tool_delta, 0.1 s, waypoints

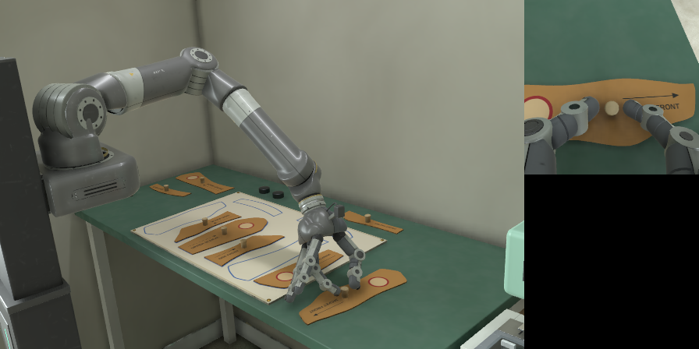R 127 633 1129, 26 77 -58, -89 -4 -46, 27, tips 0 -27 176, 30 125 157, 0 24 178, -30 120 161. Base. Camera 660, -3 31 95, 100 8 0

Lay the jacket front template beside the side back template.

R497500504501500498485t500510500i500501500m500495500r500505496 B500500500
